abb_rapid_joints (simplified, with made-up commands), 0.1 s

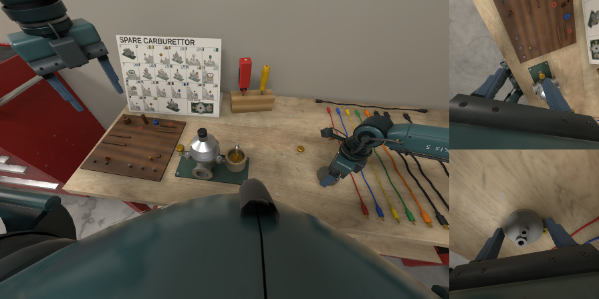R joints 89 58 -117 103 -97 64 -9, 424 -299 818, -1 0 -100, 83 -55 -1, 80. L joints 118 72 -94 116 108 -105 -79, 366 323 1104, 0 0 -100, 81 -58 0, 74. Torso joints 398. Base. Head 8 53. Camera 103 11 1317, 60 9 -80, 15 -99 0
T_ROB_R: MoveAbsJ [89.3,57.8,-116.6,103.4,-96.7,64.1,-9.3], v10, fine, tool0;
T_ROB_R: g_MoveTo 79.6;
T_ROB_L: MoveAbsJ [117.5,71.9,-94.3,116.0,107.7,-105.5,-79.4], v10, fine, tool0;
T_ROB_L: g_MoveTo 74.1;
Set_torso [397.5];
Set_base [0.0,0.0,0.0];
Set_head [8.5,52.9];

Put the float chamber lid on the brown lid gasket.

T_ROB_R: MoveAbsJ [89.3,57.8,-116.6,103.3,-96.7,64.1,-9.3], v10, fine, tool0;
T_ROB_R: g_MoveTo 61.9;
Set_base [0.0,-0.1,0.0];
